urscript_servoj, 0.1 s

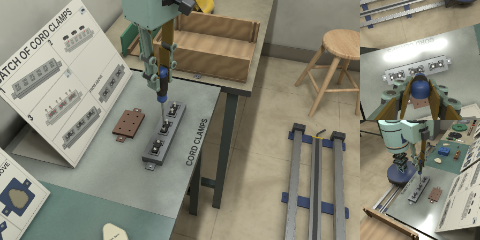R joints 44 40 92 0 48 158, 631 -577 216, 0 0 -100, 38 92 0, 32. Torso joints 145. Camera 394 28 726, 21 -67 -71, -96 -29 0
servoj([0.7657, 0.7058, 1.6057, 0.0026, 0.8295, 2.7656])
rq_move(209)
set_torso([0.145])

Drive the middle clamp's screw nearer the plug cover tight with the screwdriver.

servoj([0.7642, 0.7008, 1.6036, 0.0015, 0.8380, 2.5073])
rq_move(255)
